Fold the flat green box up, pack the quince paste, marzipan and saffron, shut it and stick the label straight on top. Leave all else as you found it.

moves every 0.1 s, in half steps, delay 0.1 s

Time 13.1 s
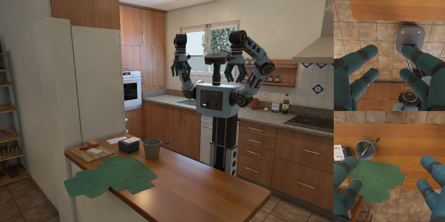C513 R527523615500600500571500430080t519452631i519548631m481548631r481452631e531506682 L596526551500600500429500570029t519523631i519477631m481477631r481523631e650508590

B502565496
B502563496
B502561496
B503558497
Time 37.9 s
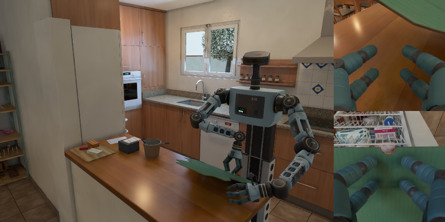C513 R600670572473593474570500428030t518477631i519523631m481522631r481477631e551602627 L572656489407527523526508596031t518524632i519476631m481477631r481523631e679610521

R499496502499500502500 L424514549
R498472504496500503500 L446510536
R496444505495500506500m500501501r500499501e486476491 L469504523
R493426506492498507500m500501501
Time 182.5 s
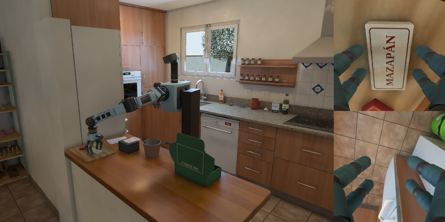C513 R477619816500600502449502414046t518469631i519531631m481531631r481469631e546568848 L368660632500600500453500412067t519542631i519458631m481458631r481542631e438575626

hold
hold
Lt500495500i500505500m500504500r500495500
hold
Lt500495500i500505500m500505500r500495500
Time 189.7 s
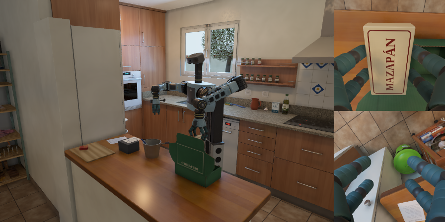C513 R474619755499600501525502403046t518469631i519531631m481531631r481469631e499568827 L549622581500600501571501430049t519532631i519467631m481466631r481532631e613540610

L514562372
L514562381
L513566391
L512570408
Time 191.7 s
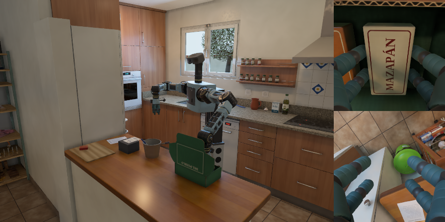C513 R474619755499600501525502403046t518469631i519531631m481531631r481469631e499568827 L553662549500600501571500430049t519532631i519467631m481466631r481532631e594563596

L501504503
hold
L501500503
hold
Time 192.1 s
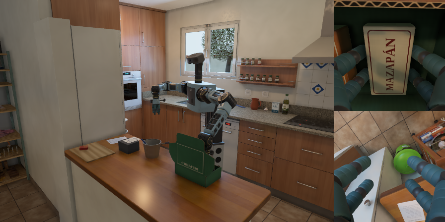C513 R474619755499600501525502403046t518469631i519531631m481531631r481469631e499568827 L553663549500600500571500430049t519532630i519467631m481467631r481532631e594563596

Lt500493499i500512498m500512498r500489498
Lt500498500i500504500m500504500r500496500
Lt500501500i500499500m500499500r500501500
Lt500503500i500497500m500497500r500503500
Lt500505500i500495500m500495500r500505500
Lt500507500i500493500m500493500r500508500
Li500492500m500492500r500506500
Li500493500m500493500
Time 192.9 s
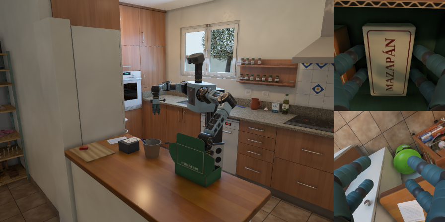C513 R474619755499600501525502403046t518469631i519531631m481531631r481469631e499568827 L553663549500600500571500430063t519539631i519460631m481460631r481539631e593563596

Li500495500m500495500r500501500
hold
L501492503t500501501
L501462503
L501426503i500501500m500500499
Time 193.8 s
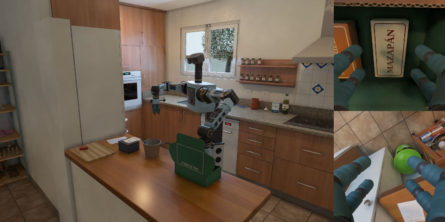C513 R474619755499600501525502403046t518469631i519531631m481531631r481469631e499568827 L553651549500600500571500430065t519540631i519458631m481458631r481538631e598557598

L496420556
L493430581r500504500
L493434605
L490432621
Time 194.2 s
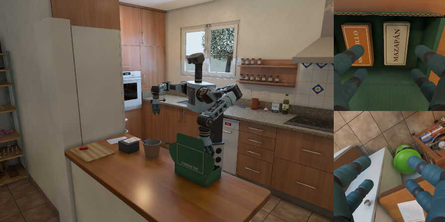C513 R474619755499600502525502403046t518469631i519531631m481531631r481469631e499568827 L552637555500600499571500430064t519541631i519460631m481460631r481539631e604549602

L490430630e547452546
L488430634e544456547
L490430634e542464546
L491434628
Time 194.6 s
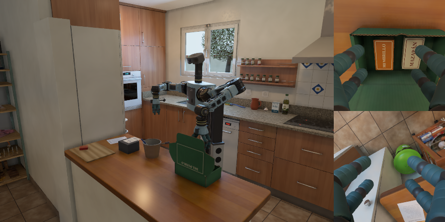C513 R474619755499600502525502403046t518469631i519531631m481531631r481469631e499568827 L550625576500600499571499430064t519541631i519460631m481460631r481540631e613539611

L494452594
L498474556
hold
hold
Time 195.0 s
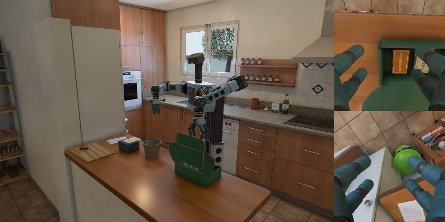C513 R474619755499600501525502403046t518469631i519531631m481531631r481469631e499568827 L548618590500600499571499430064t519541631i519460631m481460631r481540631e616537614

hold
L502498501
hold
B504500494
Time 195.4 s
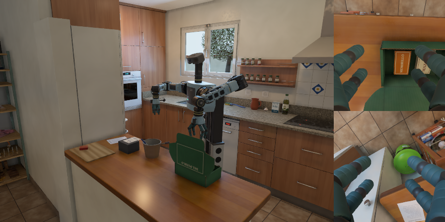C513 R474619755499600501525502403046t518469631i519531631m481531631r481469631e499568827 L548618590500600500571500430064t519541631i519460631m481460631r481540631e616537615

B511499484
B519497471
B527496460
B534494449
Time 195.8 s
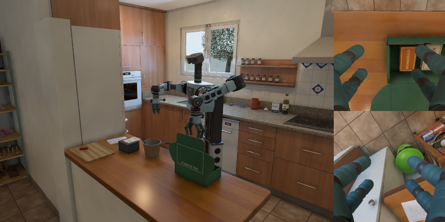C513 R472619760498600502520502402046t518469631i519531631m481531631r481469631e500568831 L537618592499600500567501426064t519541631i519460631m481460631r481540631e602537611

B541493439
B546492431
B550492425
B552490421
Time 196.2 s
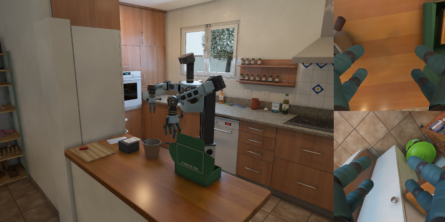C513 R462619777499600502502502400046t518469631i519531631m481531631r481469631e504568843 L496618600500600500553500415064t519541631i519460631m481460631r481540631e562537608

B554489418
B555489417
B554490418
B552490421
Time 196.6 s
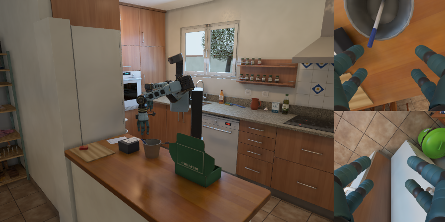C513 R455619802499600502479502402046t518469631i519531631m481531631r481469631e511568856 L447618622500600500532500405064t519541631i519460631m481460631r481540631e513537614

B549491426
B545492432
B540494440
B534495449
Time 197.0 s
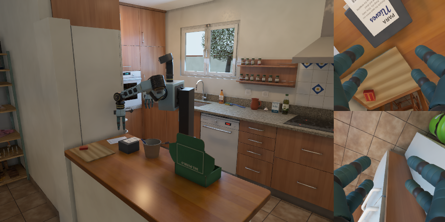C513 R453619823500600502461502408046t518469631i519531631m481531631r481469631e518568864 L412618647500600500514500401064t519541631i519460631m481460631r481540631e482537624

B527496460
B519497472
B510499484
hold
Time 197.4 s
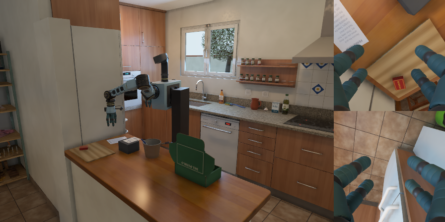C513 R455619837500600502450502413046t518469631i519531631m481531631r481469631e524568870 L392618668500600500501500400064t519541631i519460631m481460631r481540631e457537637

hold
hold
hold
hold
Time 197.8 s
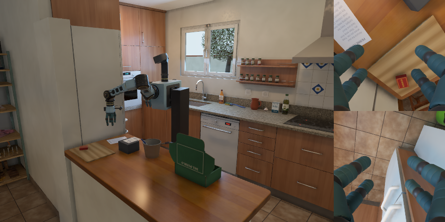C513 R456619836500600502450502414046t518469631i519531631m481531631r481469631e524568870 L392618667500600500501500400064t519541631i519460631m481460631r481540631e457537637

hold
hold
hold
hold
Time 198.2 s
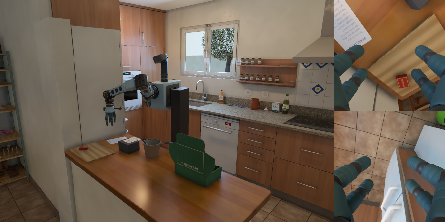C513 R455619837500600502450502414046t518469631i519531631m481531631r481469631e524568870 L391618668500600500501500400064t519541631i519460631m481460631r481540631e457537637

hold
hold
hold
L465514490500494500500t500499500i500502500m500502500r500498500
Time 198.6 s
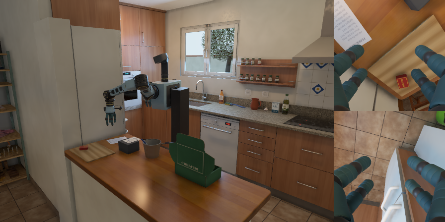C513 R455619837500600502450502414046t518469631i519531631m481531631r481469631e524568870 L392618668500600500501500400064t519541631i519460631m481460631r481540631e457537637

L431528479500488500500t500495500i500508500m500508500r500492500
L395544469500482500500t500499500i500502500m500503500r500497500
L376552464500478500500t500494499i500508499m500509499r500491499
L368556461499476502500t500499500i500499500m500499500r500501500
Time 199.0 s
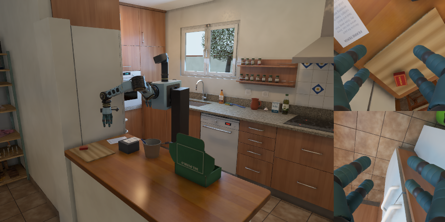C513 R455619837500600502450502414046t518469631i519531631m481531631r481469631e524568870 L381622665501600500507500400058t519538631i519464631m481464631r481536631e445543636

L366556462499476502500m500498500r500502500
L367554462498476504500
L367554462498476504500
L368554461498476504500
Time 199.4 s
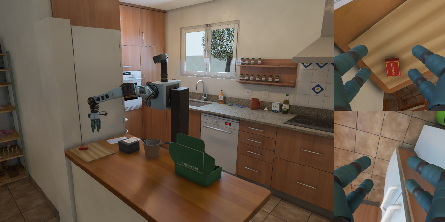C513 R455619837500600502450502414046t518469631i519531631m481531631r481469631e524568870 L362629659501600501518501402057t519537631i519464631m481464631r481536631e433553638

L374554463499478502500
L411540474497484501500
L451524486497490501500
hold
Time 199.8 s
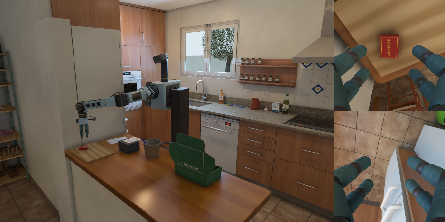C513 R455619837500600502450502414046t518469631i519531631m481531631r481469631e524568870 L341638653501600501530501405057t519537631i519463631m481463631r481537631e416572647

hold
hold
hold
L502534501
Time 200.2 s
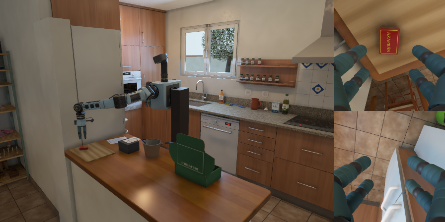C513 R455619837500600502450502414046t518469631i519531631m481531631r481469631e524568870 L340639653500600500531500405057t519537631i519463631m481463631r481537631e416572648

L502570501500502500500
L504598500
L506604501
L506594501
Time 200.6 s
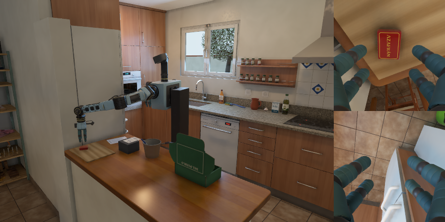C513 R455619837500600502450502414046t518469631i519531631m481531631r481469631e524568870 L340647653501600500530500405057t519537631i519463631m481463631r481537631e415575649

L506578501
L504550500
L504526500
hold
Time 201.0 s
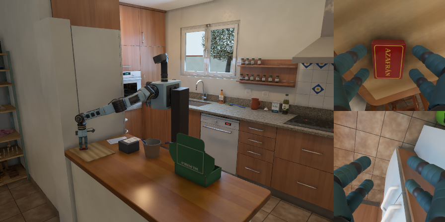C513 R455619837500600502450502414046t518469631i519531631m481531631r481469631e524568870 L341661653501600500530500405057t519537631i519463631m481463631r481537631e413581653

hold
hold
hold
Lt500495500i500505500m500505500r500495500
L502498501
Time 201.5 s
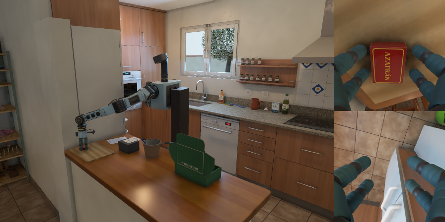C513 R455619837500600502450502414046t518469631i519531631m481531631r481469631e524568870 L341662653500600500530500405057t519537631i519463631m481463631r481537631e413582653

Lt500495500i500505500m500505500r500495500
Lt500495500i500505500m500505500r500495500
Lt500495500i500505500m500505500r500495500
Lt500495500i500505500m500505500r500495500
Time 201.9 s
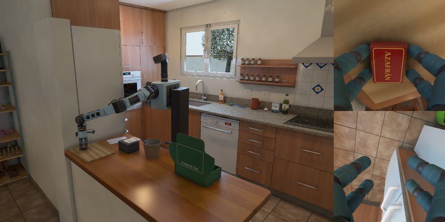C513 R455619837500600502450502414046t518469631i519531631m481531631r481469631e524568870 L341662653500600500530500405045t519530631i519469631m481469631r481531631e413582653

Lt500498500i500505500m500505500r500495500
Li500503500m500502500r500498500
Lt500494498i500509498m500508498r500493498
Lt500490498i500514497m500514497r500487497
Lt500489497i500516496m500516496r500485496
hold
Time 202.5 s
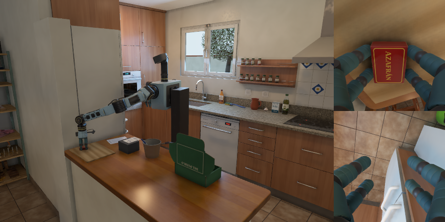C513 R455619837500600502450502414046t518469631i519531631m481531631r481469631e524568870 L341662653500600500530500405040t519527631i519471631m481472631r481528631e413582653

hold
Li500516496
L504480502
L504446502
L506414505500502500500
L513392510500506500500
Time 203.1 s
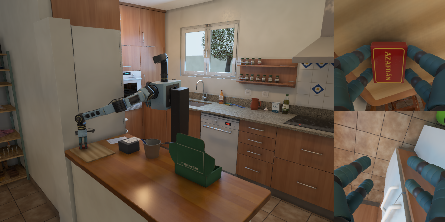C513 R455619837500600502450502414046t518469631i519531631m481531631r481469631e524568870 L341658653500600500530500405040t519527631i519471631m481472631r481528631e414581652

L525390523500512500500
L538400537500518500500
L553414556500528500500
L571428575500536500500
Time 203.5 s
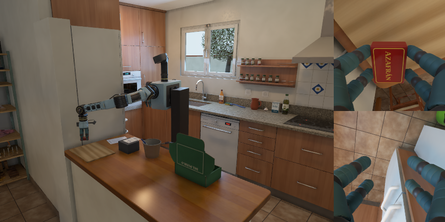C513 R455619837500600502450502414046t518469631i519531631m481531631r481469631e524568870 L345640658500600499522499403040t519527631i519471631m481472631r481528631e419569645

L587438592501544498500
L598444603501550498500
L604446608501552498500e539454478
L605448611503554499500e531462486
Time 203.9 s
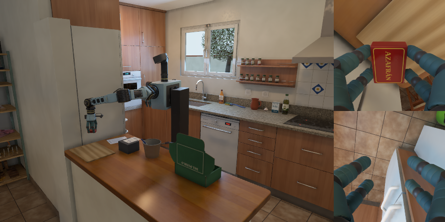C513 R455619837500600502450502414046t518469631i519531631m481531631r481469631e524568870 L358631672499600499498499400040t519527631i519471631m481472631r481528631e426559641

L607448612504554497500e525474489
L607450612502554496500
L604450613502554496500
L605450611501554498500
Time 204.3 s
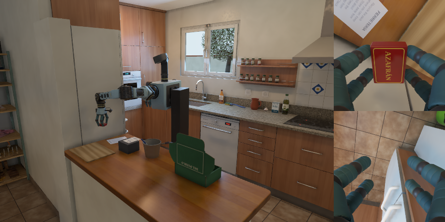C513 R455619837500600502450502414046t518469631i519531631m481531631r481469631e524568870 L371624687499600499473499404040t519527631i519471631m481472631r481528631e429556639

L587456593501546498500
L560472561
L530486530501516498500
hold
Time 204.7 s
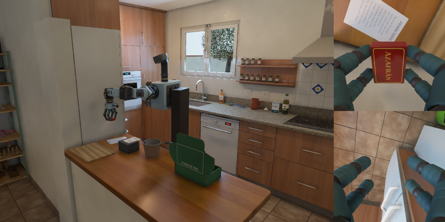C513 R455619837500600502450502414046t518469631i519531631m481531631r481469631e524568870 L384618701500600499452499412040t519527631i519471631m481472631r481528631e428556639

hold
hold
hold
B498500503
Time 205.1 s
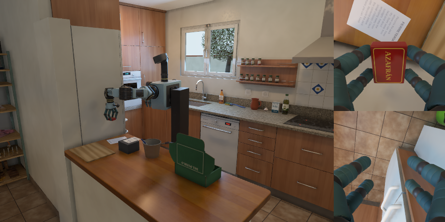C513 R455619837500600502450502414046t518469631i519531631m481531631r481469631e524568870 L384618702500600500451500413040t519527631i519471631m481472631r481528631e428557639

B490502511
B479504523
B467505535
B457506547
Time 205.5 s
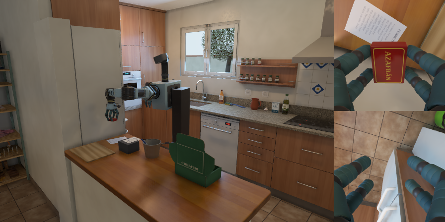C513 R455620830500600501455501411046t518469631i519531631m481531631r481469631e523568866 L391618691501600499456499410040t519527631i519471631m481472631r481528631e440556630

B448507557
B440508565
B435508571
B431508575
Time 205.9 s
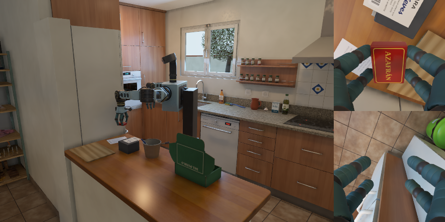C513 R460619804500600502471502404046t518469631i519531631m481531631r481469631e519568853 L422618656500600500473500404040t519527631i519471631m481472631r481528631e480556607

B430508577
B430508577
B433507574
B437507569
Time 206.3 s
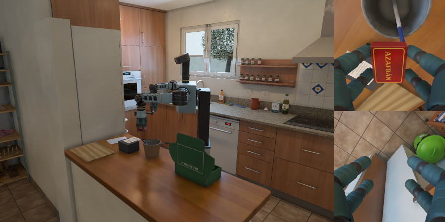C513 R471619776499600502493502400046t518469631i519531631m481531631r481469631e518568837 L467618624500600500494500400040t519527631i519471631m481472631r481528631e533557588

B443507562
B451507554
B461506544
B472504532
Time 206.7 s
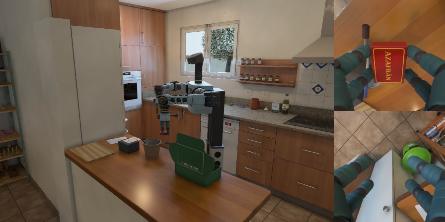C513 R482619760499600502507502400046t518469631i519531631m481531631r481469631e519568827 L500618608500600500509500400040t519527631i519471631m481472631r481528631e566557582

B483503519
B493502509
B498507509
B498515518
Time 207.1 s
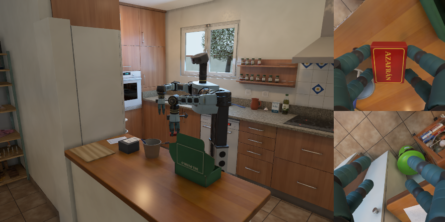C513 R486619754499600501513502401046t518469631i519531631m481531631r481469631e520568821 L511618604500600500514500401040t519527631i519471631m481472631r481528631e584557581

B495527531
B492537543
B489546554
B487552563
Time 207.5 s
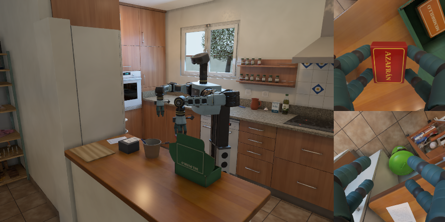C513 R485619729499600501524501403046t518469631i519531631m481531631r481469631e512568800 L528618583501600500525499403040t519527631i519471631m481472631r481528631e604556568

B486557569
B486561574
B485563576
B484564577
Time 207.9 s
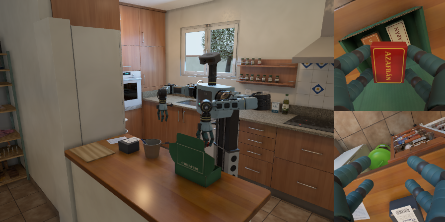C513 R493619685499600501543502410046t518469631i519531631m481531631r481469631e505568761 L565618551501600500544500410040t519527631i519471631m481472631r481528631e641556552

B485562575
B486559571
B487554565
B489547557
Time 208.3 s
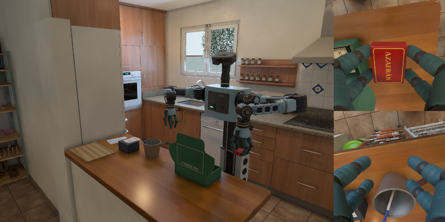C513 R508619648498600501559502419046t518469631i519531631m481531631r481469631e504568729 L603618528500600500560500420040t519527631i519471631m481472631r481528631e673556545

B491539547
B494530536
B496520524
B498510512
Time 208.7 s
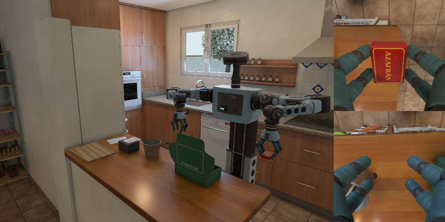C513 R523619624498600501569502428046t518469631i519531631m481531631r481469631e509568699 L633618518500600500570500429040t519527631i519471631m481472631r481528631e704557543

Lt500491498i500516495
hold
hold
hold
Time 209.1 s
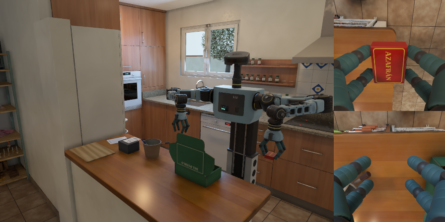C513 R522619623498600500569502428046t518469631i519531631m481531631r481469631e510568698 L633618518501600500570500429039t519527631i519471631m481472631r481528631e705557543

hold
hold
hold
hold
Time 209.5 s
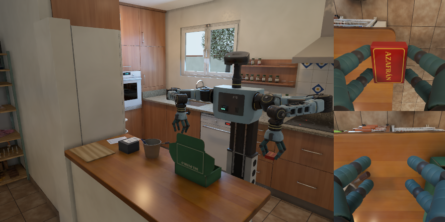C513 R523619623498600501569502428046t518469631i519531631m481531631r481469631e510568698 L634618518500600500570500429039t519527631i519471631m481472631r481528631e705557543

hold
L463508518
L426516532
L390526546
